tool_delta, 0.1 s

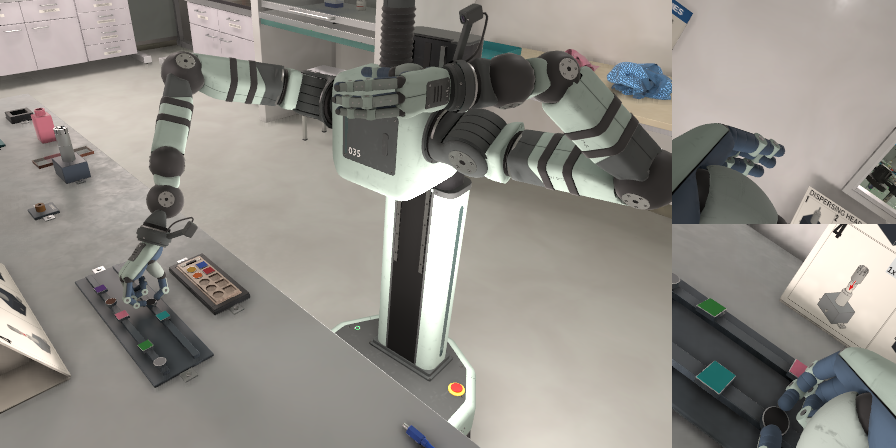R -353 655 788, 24 94 -25, -74 1 -67, 8, tips 15 24 91, 15 52 92, 5 37 59, -8 34 53. L 26 191 668, -93 4 36, 36 2 93, 81, tips 13 10 103, 18 -89 104, 3 -89 105, -11 -90 102. Base. Camera 670, 0 52 86, 100 0 0

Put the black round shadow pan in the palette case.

R505495488500500500492t500502499i501496499m500500498r500500499 L500500500500500500500
